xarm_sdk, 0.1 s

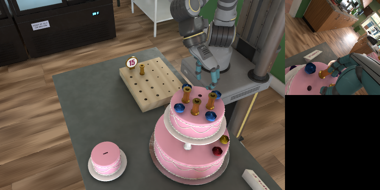R 343 274 1083, 0 -1 -100, -15 99 -1, 33, tips 12 17 104, 20 62 105, 5 63 105. Base. Camera 733 697 1571, -29 -65 -70, -91 42 -2
arm.set_servo_cartesian([343.5, 273.6, 1083.0, -179.6, 0.2, -171.6])
arm.set_gripper_position(347)
arm.move_thumb(12.3, 17.0, 104.0)
arm.move_index(19.8, 62.3, 105.1)
arm.move_middle(5.0, 62.7, 105.0)
base.move(0.0, 0.0, 0.0)

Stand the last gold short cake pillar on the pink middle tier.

arm.set_servo_cartesian([346.5, 212.6, 1064.9, -179.6, 0.2, -177.1])
arm.set_gripper_position(350)
arm.move_thumb(12.5, 16.7, 104.1)
arm.move_index(19.7, 62.4, 105.1)
base.move(0.1, 0.0, 0.0)
